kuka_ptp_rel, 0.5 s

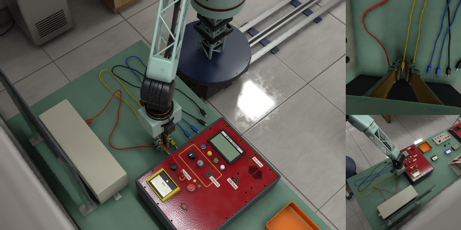R joints -35 58 78 3 43 -55, 793 548 27, 0 4 -100, -100 2 0, 12. Torso joints 156. Base. Camera 1180 1069 1356, -32 -39 -87, -78 63 1

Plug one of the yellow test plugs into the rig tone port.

PTP_REL {A1 1.16, A2 -4.44, A3 1.08, A4 0.00, A5 3.36, A6 -0.06}
GRIP(0.0)
